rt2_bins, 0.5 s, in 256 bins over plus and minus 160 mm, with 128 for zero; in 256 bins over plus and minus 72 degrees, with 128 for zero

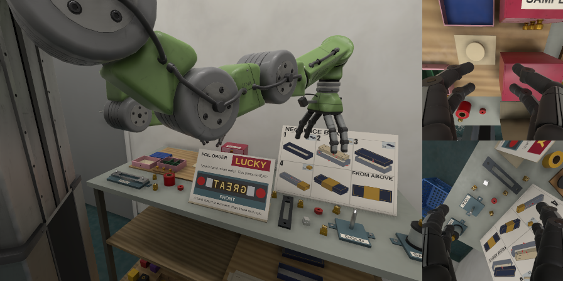R 635 37 280, 0 0 -100, 0 100 0, 126, tips 18 -74 147, 18 74 147, -18 74 147, -18 -74 147. L 426 503 152, 0 -1 -100, 76 -65 1, 57, tips 18 37 146, 18 -36 146, -18 -37 146, -18 37 146. Base. Camera 142 -448 456, 27 92 -28, 96 -28 1

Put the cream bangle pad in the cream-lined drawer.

0 128 128 128 128 128 128 0 128 128 128 128 128 128 128 128 128 128 128 128 107 158 69 128 128 129 140 128 128 128 128 128 128 128 128 128 128 128 128 128 128 128
